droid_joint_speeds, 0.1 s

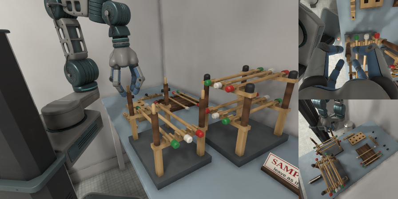R joints 4 108 -12 123 0 69 -7, 128 -254 255, 0 0 -100, -27 -96 0, 44, tips 0 -32 156, 31 0 157, 0 31 157, -31 0 157. Torso joints 590. Base. Camera -411 -436 431, 91 17 -37, 15 -98 -10

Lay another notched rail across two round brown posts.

[0.05, -0.06, -0.15, -0.32, -0.01, 0.46, 0.01, 0.65, 0.000, 0.000, 0.000, 0.000, 0.000, 0.000, 0.000, 0.000, 0.000, 0.000, 0.000, 0.000, 0.000, 0.000, 0.000, 0.00]
